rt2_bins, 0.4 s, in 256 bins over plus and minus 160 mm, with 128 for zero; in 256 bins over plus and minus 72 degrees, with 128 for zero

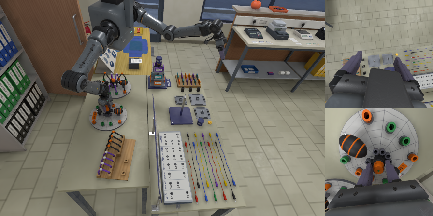R 13 -324 92, 0 0 -100, -40 -92 0, 38. L 775 92 521, 50 6 -87, 4 -100 -5, 94. Base. Camera 581 -1140 1133, -11 68 -73, 97 24 8

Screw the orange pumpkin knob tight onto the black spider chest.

0 128 128 128 128 128 213 152 128 128 128 128 128 128 0 128 128 128
